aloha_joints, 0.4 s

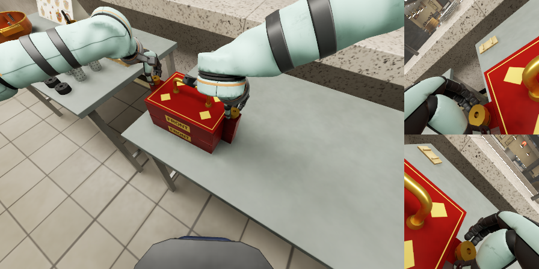R joints 139 38 -116 110 -118 90 -73, 509 -67 138, 0 0 -100, 78 -63 0, 32, tips 13 17 104, 20 61 105, 5 62 105. L joints 91 62 -67 94 88 -78 70, 645 181 137, -1 0 -100, -99 15 1, 31, tips 13 -17 105, 20 -61 106, 5 -61 105. Torso joints 155. Base. Camera 202 5 473, 56 3 -83, 4 -100 -1
[1.588, 1.082, -1.162, 1.639, 1.531, -1.354, 1.228, 0.39, 0.013, -0.017, 0.105, 0.020, -0.061, 0.106, 0.005, -0.061, 0.105, 2.420, 0.661, -2.022, 1.926, -2.060, 1.565, -1.274, 0.40, 0.013, 0.017, 0.104, 0.020, 0.061, 0.105, 0.005, 0.062, 0.105, 0.155, 0.000, 0.000, 0.000]

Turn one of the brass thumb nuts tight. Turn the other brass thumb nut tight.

[1.593, 1.077, -1.163, 1.640, 1.533, -1.361, 1.234, 0.11, 0.013, -0.020, 0.105, 0.020, -0.051, 0.106, 0.006, -0.055, 0.105, 2.421, 0.666, -2.024, 1.937, -2.063, 1.565, -1.268, 0.27, 0.013, 0.022, 0.104, 0.020, 0.057, 0.105, 0.005, 0.058, 0.105, 0.155, 0.000, 0.000, 0.000]
